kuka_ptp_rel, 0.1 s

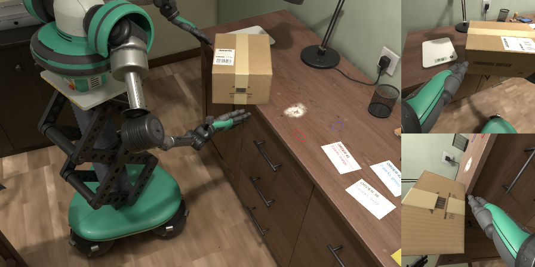R joints -44 46 -1 103 51 36 101, 350 -347 791, 77 62 14, 62 -69 -37, 30, tips 55 104 74, 26 143 97, 4 153 102, -18 145 98, -40 123 85. L joints 57 31 -64 103 66 -61 45, 436 -63 884, -41 -40 -82, -86 47 20, 29, tips 55 -104 74, 27 -143 97, 4 -153 102, -17 -144 98, -40 -123 85. Torso joints 257. Camera -499 -1064 1764, 49 50 -71, 69 -72 -3

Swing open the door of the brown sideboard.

R: PTP_REL {A1 3.45, A2 1.96, A3 -3.87, A4 -4.22, A5 -3.63, A6 3.21, A7 2.67}
R: GRIP(29.7)
L: PTP_REL {A1 -0.40, A2 0.39, A3 -1.11, A4 1.34, A5 -2.72, A6 0.63, A7 -0.38}
